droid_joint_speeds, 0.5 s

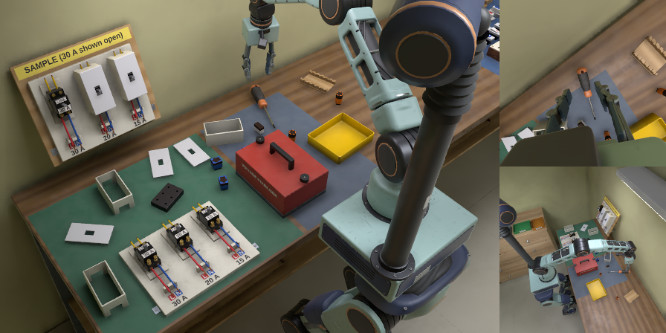R joints 17 55 12 62 -13 59 16, 688 -132 921, 10 -4 -99, -34 -94 0, 56. Torso joints 365. Base. Camera -398 763 1920, 55 -44 -71, -62 -79 1

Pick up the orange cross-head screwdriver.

[0.00, 0.11, -0.02, -0.02, -0.01, -0.10, 0.00, 0.59, 0.000, 0.000, 0.000, 0.000]
